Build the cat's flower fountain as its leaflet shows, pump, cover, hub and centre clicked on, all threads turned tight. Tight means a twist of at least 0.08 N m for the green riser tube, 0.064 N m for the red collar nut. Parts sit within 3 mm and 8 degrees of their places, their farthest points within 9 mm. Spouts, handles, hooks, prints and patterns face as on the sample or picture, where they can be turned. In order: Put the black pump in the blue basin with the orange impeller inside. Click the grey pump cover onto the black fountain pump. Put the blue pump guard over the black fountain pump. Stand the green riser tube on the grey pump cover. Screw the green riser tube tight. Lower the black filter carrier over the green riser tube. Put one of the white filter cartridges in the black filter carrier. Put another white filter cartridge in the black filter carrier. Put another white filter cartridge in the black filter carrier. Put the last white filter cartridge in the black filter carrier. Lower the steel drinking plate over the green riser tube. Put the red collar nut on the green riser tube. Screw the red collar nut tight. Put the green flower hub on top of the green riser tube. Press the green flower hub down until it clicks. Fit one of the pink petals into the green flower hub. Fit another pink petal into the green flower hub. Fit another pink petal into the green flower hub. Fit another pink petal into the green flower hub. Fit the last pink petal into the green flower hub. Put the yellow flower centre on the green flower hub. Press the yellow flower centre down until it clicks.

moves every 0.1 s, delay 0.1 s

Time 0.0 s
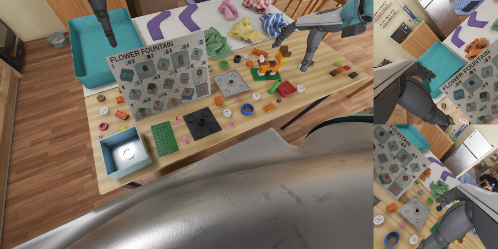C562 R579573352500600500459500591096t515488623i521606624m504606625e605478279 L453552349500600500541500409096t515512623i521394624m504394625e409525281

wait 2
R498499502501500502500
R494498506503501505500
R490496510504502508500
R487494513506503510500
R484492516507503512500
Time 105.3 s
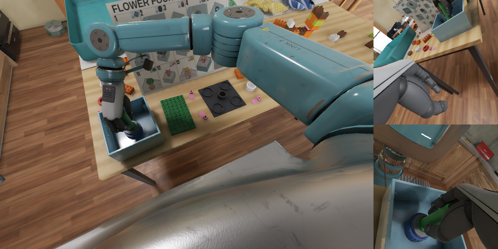C562 R455601310501600501464501407017t515530624i524563625m507563625e530546332 L376601263500600500456500410010t515471624i515436626m507457574e380523180

R500500500499542501500t500505499
R500499501500542500500e530486510
R500499501500541500500
R500500500499538501500t501505499
R500500500499536501500
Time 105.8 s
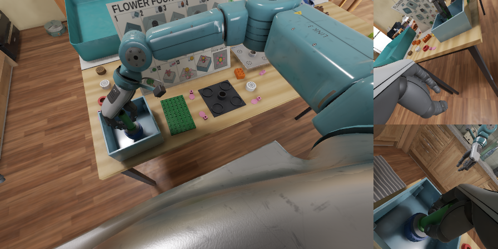C562 R455601310500600501410500456017t515530624i524562625m507562625e545539337 L376601263500600500456500410010t515471624i515436626m507457574e380523180

R500500500500535499500
R500500500500535499500
R500500500500538500500
R500500501500541501500
R499500501500543501500
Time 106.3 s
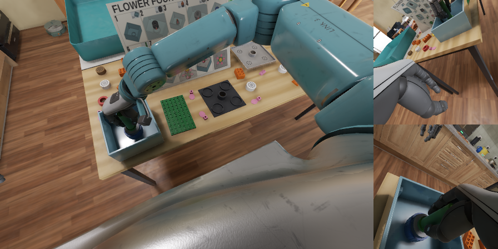C562 R455601310501600500402501521017t515530624i524562625m507562625e544539336 L376601263500600500456500410010t515471624i515436626m507457574e380523180

R499500501500543500500e476512493
R499500500500542500500
R500500500500542500500
R500500501500542500500e466510486
R500500501500542500500t501508498i500496499m500497499
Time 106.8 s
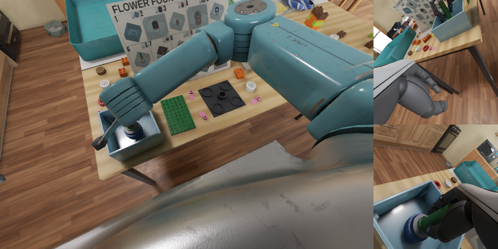C562 R455601310500600499444501583017t515530624i524562625m507562625e529546331 L376601263500600500456500410010t515471624i515436626m507457574e380524180

R500500500501542500500e465506482
R500500500500543499500e465500481
R500500501500542499500
R500500500500541500500e472499482
R500500500501535500500e476488485
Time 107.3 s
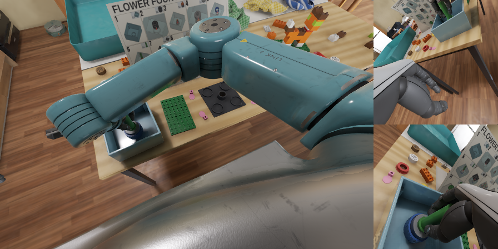C562 R455601310500600499517501599017t514530624i524561625m507562625e513548322 L376601263500600500456500410010t515471624i515436626m507457574e380523180

R500500501501527500500e482484489
R500499501500516500500
Rt503508498i499497499m499497499
R500500501
hold
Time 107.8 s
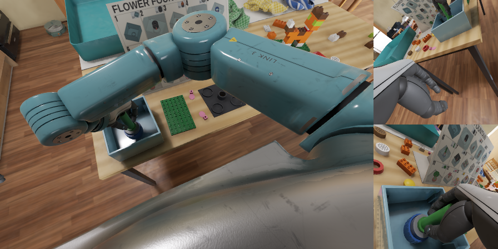C562 R455601310500600499542501591017t514529624i524561625m506562625e508544319 L376601263500600500456500410010t515471624i515436626m507457574e380523180

Rt502506499i499498499m500498499
R500500501500501500500t500502500i500499500m500499500
R500500501500502500500t500499500i500501500m500501500e498497499
Rt500499500m500502500
R500500500500498500500t500499500i500502500m500503500
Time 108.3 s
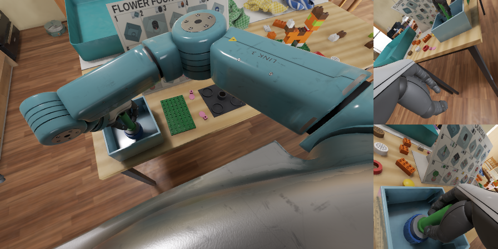C562 R455601310500600500544500590020t514527624i524562625m506562625e508543319 L376601263500600500456500410010t515471624i515436626m507457574e380523180

R500500500500487500500t500498500i500503500m500503500
R500500500500473500500t500496499i500504500m500504500e514497512
R500500499500459500500e525504518
R500500499500449500500t501499500i500504500m500503500
R500500500500445500500
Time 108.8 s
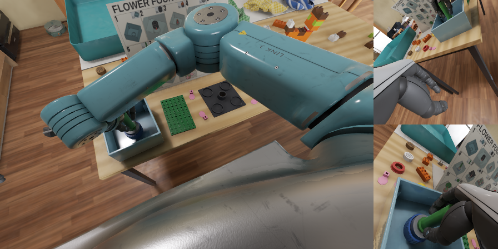C562 R455601310500600500490500599028t514524624i524566625m506567625e517543326 L376601263500600500456500410010t515471624i515436626m507457574e380523180

R500500500500444500500m500502500
R500500500499444500500
R501500500499444500500
R500500501499445500500e539485513
R500500500499446500500
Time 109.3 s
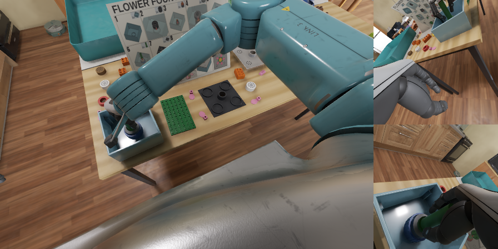C562 R455601309501600500410501543029t515524624i524568625m506569625e539536336 L376601263500600500456500410010t515471624i515436626m507457574e380523180

R500499501499452500500
R500499501499460501500e507480501
R499500501499465501500
R498500501500466501500
R498499501500466500500e498521500
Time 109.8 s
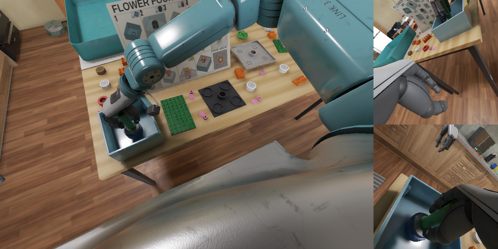C562 R455601310501600500404501471029t515525624i524568625m506569625e543528336 L376601263500600500456500410010t515471624i515436626m507457574e380523180

R499499500500463500500e498543499
R501500500500460500500
R501501500500454500500
R500500499500448500500
R500500498500452500500
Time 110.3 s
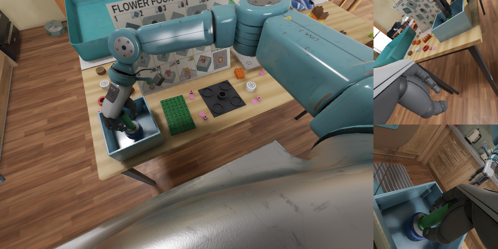C562 R455601310500600500452501412029t515525624i524568625m506569625e534545333 L376601263500600500456500410010t515471624i515436626m507457574e380523180

R500500499500462500500
R500500500500477500500
hold
hold
hold
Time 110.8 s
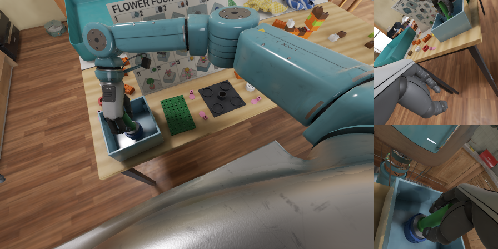C562 R455601310500600500487500401029t515525624i524568625m506569625e524546329 L376601263500600500456500410010t515471624i515436626m507457574e380523180

hold
R500500500500499500500t500503500i500499500m500498500
R500500500500497500500t500505500i500496500m500496500
Rt500505500m500496500
Rt500505500i500496500m500496500
Rt500499500i500496500m500496500
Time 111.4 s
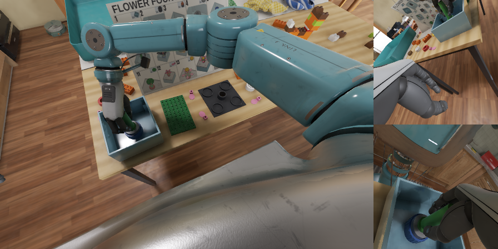C562 R455601310500600500489500401022t515528624i524565625m506565625e524546329 L376601263500600500456500410010t515471624i515436626m507457574e380523180

R500500500500502500500t500499500i500496500m500496500
R500500500500510500500i500495500m500495500
R500501501501520500500t501505499i499499499m500500499e519498509
R500501501501529500500t501510498i499499499m500499499
R500501501500536500500i499499499
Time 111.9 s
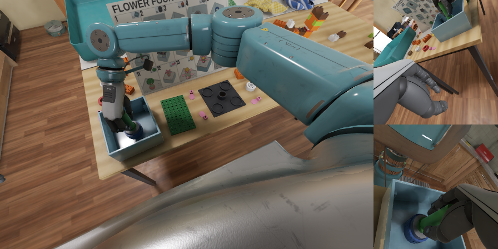C562 R455601310500600501470501405019t515529624i524562625m506562625e530545332 L376601263500600500456500410010t515471624i515436626m507457574e380523180

R500500501500540501500i499497499m500497499e533491512
R500500501500540501500i499496499m500496499
R500500501500539500500
R499500500499537500500
R499500500499534501500e508478503
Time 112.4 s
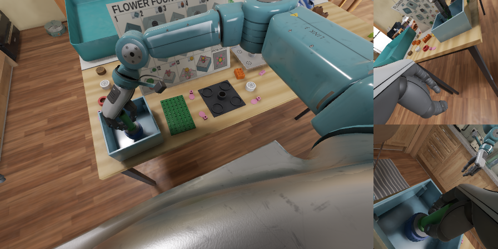C562 R455601310501600501416501446017t515531624i524563625m506563625e544539337 L376601263500600500456500410010t515471624i515436626m507457574e380524180

R500500500499532501500
R500500500500532500500
R500501500500534499500
R500501501500537500500
R499500501500539500500
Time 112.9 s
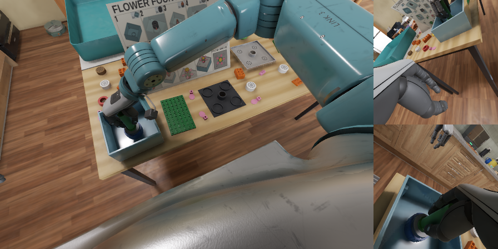C562 R455601310501600500400501503017t515530624i523563625m506562625e544536337 L376601263500600500456500410010t515471624i515436626m507457574e380523180

R499500501500540500500
R499500501500541500500
R500500501500541501500e473511492
R500500501500540500500
R500500501500540500500
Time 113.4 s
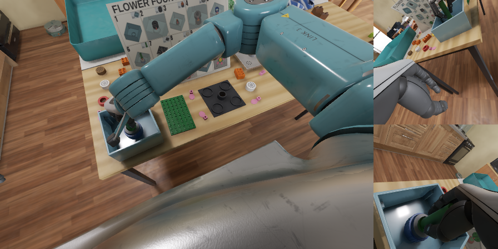C562 R455601310500600499428500569017t515530624i523562625m506562625e532542333 L376601263500600500456500410010t515471624i515436626m507457574e380523180

R500500501501540500500
R500500501501540500500e467509482
R500501501500540499500e468504482
R500501501500540499500
R500500500500539500500e474505481
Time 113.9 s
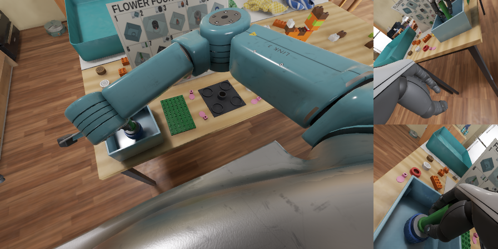C562 R455601310500600499492501600017t514530624i523562625m506562625e516548324 L376601263500600500456500410010t515471624i515436626m507457574e380523180

R501500501501534500500e478493485
R500500501501526500500e483486489
R500500501500515500500
Rt501508498i500498500m500498499
hold
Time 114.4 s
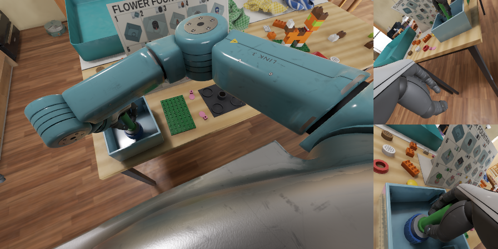C562 R455602310500600500538501593017t514530624i523562625m506562625e509545319 L376601263500600500456500410010t515471624i515436626m507457574e380524180

hold
R500500501500501500500t501506498i500499499
R500500501500502500500t500502500m500499500e498496500
Rt500499500i500501500m500501500
R500500500500498500500t500499500i500502500
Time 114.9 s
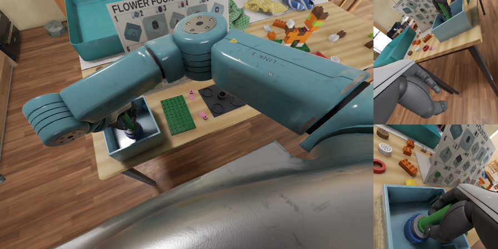C562 R455601310500600500540500592019t514528625i524562625m506562625e509544319 L376601263500600500456500410010t515471624i515436626m507457574e380523180

R500500500500488500500t501499500i500503501m500502500
R500501500500476500500t501498500i500503500m500503500
R500501500500463500500t500496500i500504500m500505500e522500516
R500500500500455500500t500496500
R501500500500451500500t500498500i500503500
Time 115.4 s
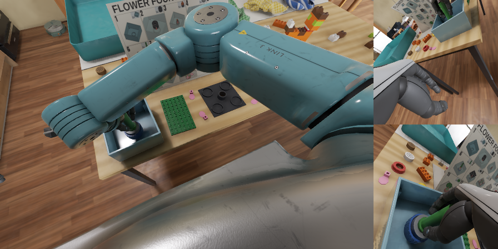C562 R455602310500600500491500600027t514524625i524567625m506567625e517543325 L376601263500600500456500410010t515471624i515436626m507457574e380523180

R500500500500451500500t501500500e538495522
R500500500500451500500m500501500
R500500500500452500500
R500499500500458500500i500501500
R500499500499468500500e525490508
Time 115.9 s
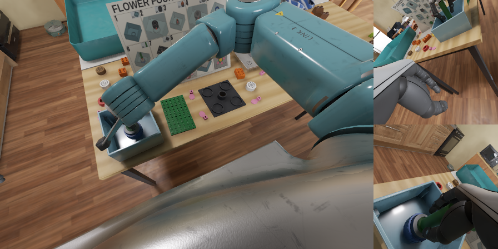C562 R455601310500600501419500558029t515524625i524568625m506569625e536539335 L376601263500600500456500410010t515471624i515436626m507457574e380523180

R500500501499482500500
hold
hold
R499500500500500500500
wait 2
R500500500500499500500t500504500i500498500m500498500
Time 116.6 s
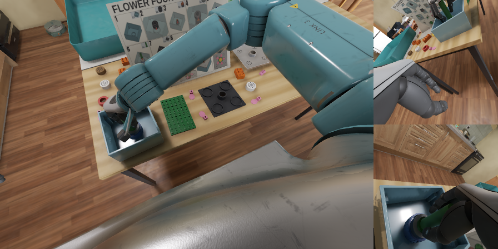C562 R455601310500600500410500544030t515524625i524569625m506569625e539537336 L376601263500600500456500410010t515471624i515436626m507457574e380523180

R500500500500498500500t500506500i500496500m500495500
R501500500500498500500
Rt500505500i500496500m500495500
Rt500499500i500496500m500495500
Ri500496500m500495500
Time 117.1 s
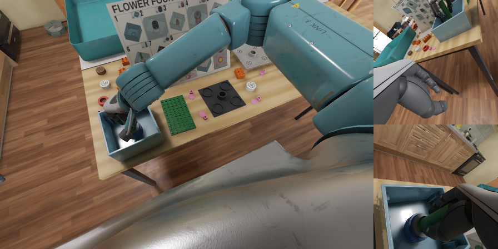C562 R455601310500600500409500542020t515529625i524564625m506563625e540537336 L376601263500600500456500410010t515471624i515436626m507457574e380523180

R499500500500504500500i500496500m500498500
R500500500500509500500t500504499i500499500
R500500500500514500500t501511497i499498499m500497498
R500500500500516500500t501517496i499495498m500494497
R500500500500515500500t502517495i499493497m500492496
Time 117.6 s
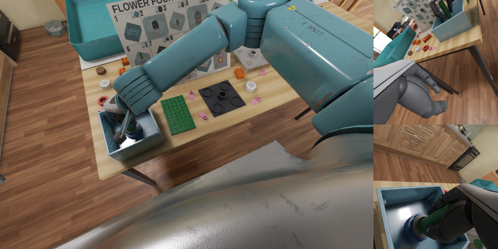C562 R455601310500600500417500555017t515529624i524562625m506561625e536539335 L376601263500600500456500410010t515471624i515436626m507457574e380523180

R500500500500511500500i499493498
R500500500500506500500
Rm499493497
hold
hold
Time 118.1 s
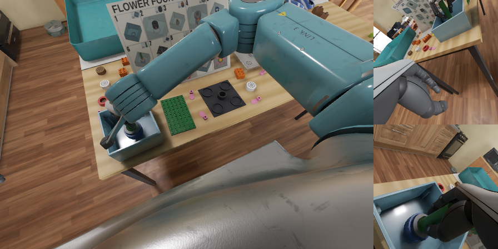C562 R455601310500600500425500566016t515530624i524561625m506561625e534540334 L376601263500600500456500410010t515471624i515436626m507457574e380523180

R499499500500504500500
R499499501500508500500e493498498
R500500501500512500500
R500500500501515500500
R500499500501516500500
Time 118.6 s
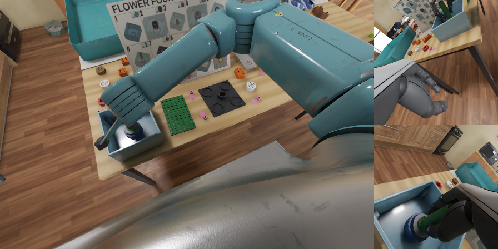C562 R455601310500600500434500575016t515530624i524561625m506560625e531541333 L376601263500600500456500410010t515471624i515436626m507457574e380523180

R499499500500516500500
R499500501500516500500
R500500500500515500500
R500499500500515500500e488502494
R499499501500516500500
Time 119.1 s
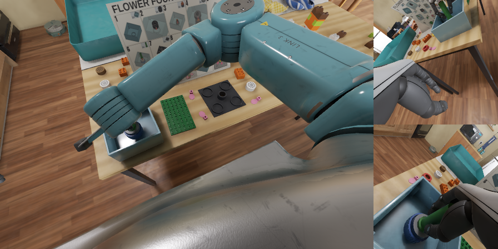C562 R455601310500600500458500591016t515530624i524561625m506560625e524543330 L376601263500600500456500410010t515471624i515436626m507457574e380523180

R499500500501516500500
R500500500501516500500
R500499501500515500500
R500499501500515500500
R500500500500516500500
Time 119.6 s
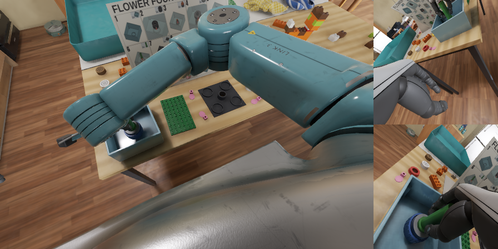C562 R455601310500600500485500599016t513530624i524561625m506561625e518546326 L376601263500600500456500410010t515471624i515436626m507457574e380523180

R500500500500516500500e489503492
R500499501500516500500
R500499501500516500500t506515496
R500500500500516500500e490502493
R500500500500515500500e490495494
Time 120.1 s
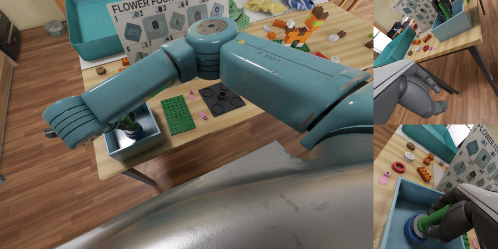C562 R455601310500600500514500599015t512530624i524561625m506560625e513548322 L376601263500600500456500410010t515471624i515436626m507457574e380523180

R500499501500510500500
R500499501500506500500
R500500501500504500500t508516496e496496498
R499500501500503500500e496494498
R499499500500503500500e497496498
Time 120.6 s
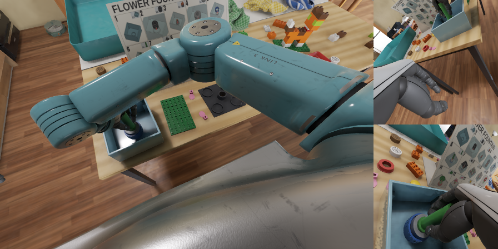C562 R455601310500600500528500596015t512530624i524561625m506560625e511546320 L376601263500600500456500410010t515471624i515436626m507457574e380523180

R499499500500503500500e498498499
Rt509516496m500494498
hold
hold
R499500501500503500500
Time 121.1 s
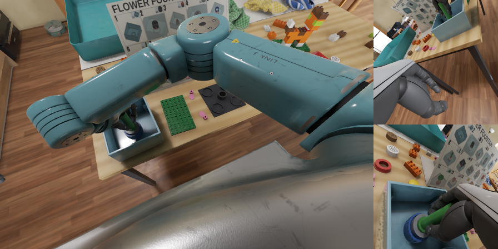C562 R455601310500600500531500595015t512530624i524561625m506560625e510545320 L376601263500600500456500410010t515471624i515436626m507457574e380523180

R499500501500507500500t510516495i498493497e496496497
R499500501500510500500e494493496
R499500501500511500500e493492496
R499500501500512500500e494493496
R499500501500512501500
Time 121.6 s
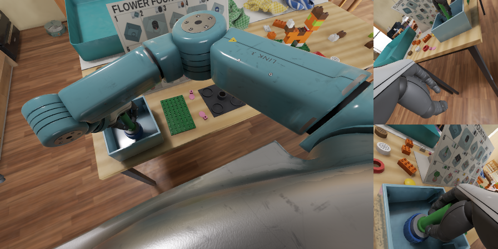C562 R455601310501600500544500590015t513530624i524561625m506560625e507543318 L376601263500600500456500410010t515471624i515436626m507457574e380523180

R499499501500509501500e496496497
R499500501500505500500
R499500501501503500500
R499500501500502500500
R499500501500502500500
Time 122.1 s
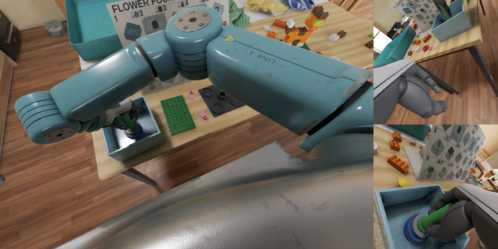C562 R455601310500600500554500584015t513530624i524561625m506560625e506542317 L376601263500600500456500410010t515471624i515436626m507457574e380523180

R499500501500503500500
R500500500500500500500
hold
hold
hold
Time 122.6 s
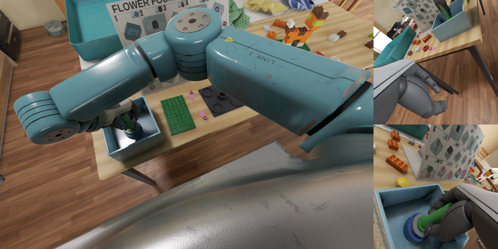C562 R455601309500600500555500584015t514531624i524562625m506560625e506542317 L376601263500600500456500410010t515471624i515436626m507457574e380523180

hold
R499500501500503500500
R499500501500507500500e497495497
R499500501500510500500
R500500501500512500500e495495496
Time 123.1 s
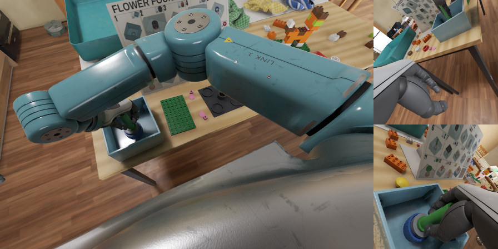C562 R455602309501600500560500580015t514531624i524562625m506560625e505542316 L376601263500600500456500410010t515471624i515436626m507457574e380523180

R500500501500511500500
R499500501500509500500e496496497
R500500501500506500500
hold
hold
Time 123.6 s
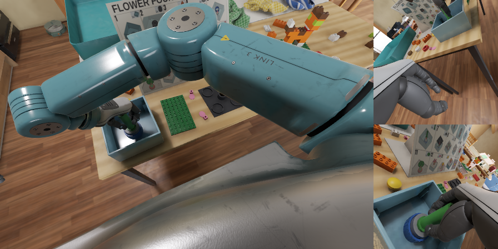C562 R456601309501600500571500571015t513530624i524562625m506560625e503540315 L376601263500600500456500410010t515471624i515436626m507457574e380523180

Rt508512497i499494499m500495498
R500499501t503504499i500498499m500498499
Rt500499500i500501500m500501500
R499497501t500499500m500502500
R499486500t501499500i500502500m500502500e501487501
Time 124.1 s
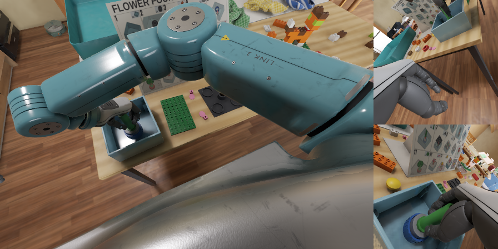C562 R456601309501600500571500570018t512529624i524563625m506561625e503540315 L376601262500600500456500410010t515471624i515436626m507457574e380523180

R500473500t501499500i500503500m500503500e500474501
R500460500t501495500i500506500m500507500e502462501
R501452500500499500500t502489500i500512501m500513500e502456499
R505454502500497500500i500509501m500511500e508460502
R510463505500494500500t501495500m500506500e514467506
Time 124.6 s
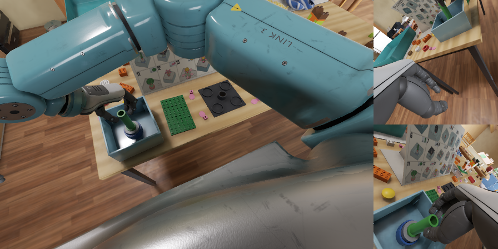C562 R456583310500600500570500571036t514521625i524572625m506571625e505521315 L376601263500600500456500410010t515471624i515436626m507457574e380523180

R517481509499490500500e520479513
R523497511499486500500
R528507513500483499500
R530510515500482500500e533491520
R531511516500481500500e534485516
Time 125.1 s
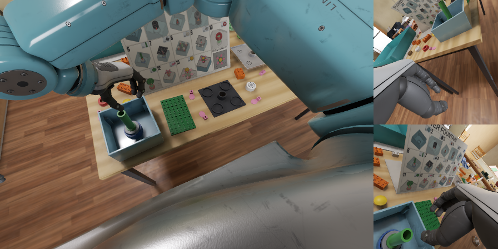C562 R467578315500600500552500585041t515518625i524574626m506575625e519514324 L376601263500600500456500410010t515471624i515436626m507457574e380523180

R531511516500481500500e537489516
R531511515500481500500e539495516
R532511516500481500500
R532511516500481499500
R531511515500482499500
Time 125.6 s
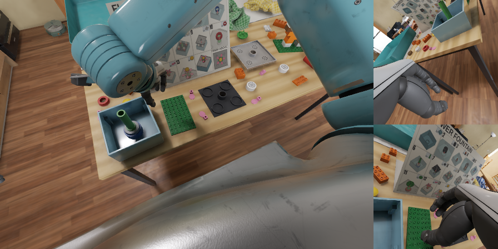C562 R483583323500600500519500598041t515518625i524574626m506575625e540511333 L376601262500600500456500410010t515471624i515436626m507457574e380523180

R531511515500482500500
R531511515500481500500
R532511516500481500500
R531511516500481500500
R531511515500481500500
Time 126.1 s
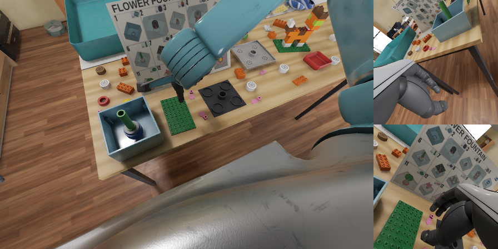C562 R500589331500600500485500599041t515518625i524574626m506575625e569515335 L376601262500600500456500410010t515471624i515436626m507457574e380523180

R532511515500481500500
R532511515500481500500
R531510515500481500500e562524474
R531510515500481500500e559528469
R532511516500481500500e553526465
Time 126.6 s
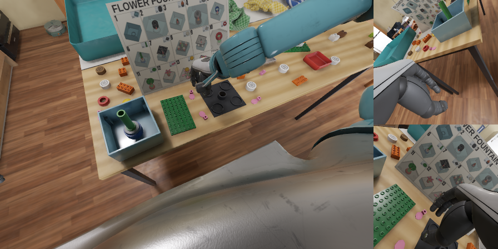C562 R516596339500600500452500588041t515518625i524574626m506575625e601526324 L376602263500600500456500410010t515471624i515436626m507457574e380524180

R532513516500481500500
R532511516500481500500
R530511514500482500500
R527511513500484500500
R520517510501488500500
